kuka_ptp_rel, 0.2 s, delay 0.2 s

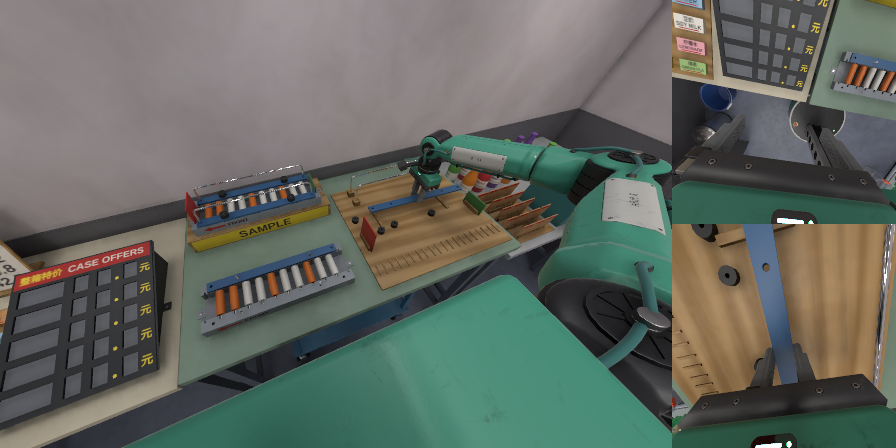R joints 77 69 -92 85 -94 76 -70, 579 -536 907, 0 0 -100, 100 -6 0, 27. L joints 19 104 -1 132 112 -95 41, 352 412 1174, 0 0 -100, 0 -100 0, 110. Torso joints 689. Base. Head -22 50. Camera 126 -30 1475, 59 -24 -77, -37 -93 0

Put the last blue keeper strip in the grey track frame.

R: PTP_REL {A1 1.12, A2 -0.14, A3 1.16, A4 6.70, A5 -0.41, A6 2.70, A7 6.73}
R: GRIP(17.7)
